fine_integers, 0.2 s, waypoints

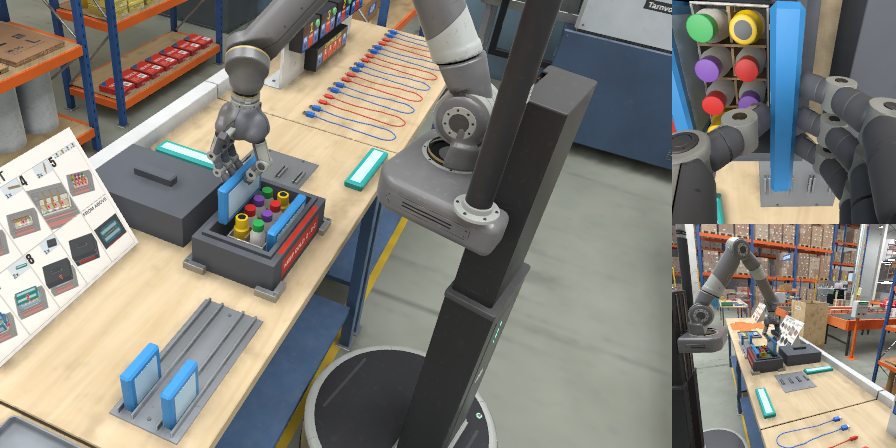R 456 248 191, 4 1 -100, 98 21 4, 16, tips 0 -21 176, 30 18 178, 0 18 178, -30 19 178. Base. Camera -308 1117 965, 39 -69 -61, -81 -57 12
45590,24816,19126,19575,24227,470,1645,0,-2128,17554,3034,1779,17845,0,1848,17806,-3034,1896,17813,0,0,0

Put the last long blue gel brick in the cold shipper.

45600,24841,16981,19557,24238,512,153,0,-245,16758,3034,646,17451,0,931,17459,-3034,965,17463,1,0,2
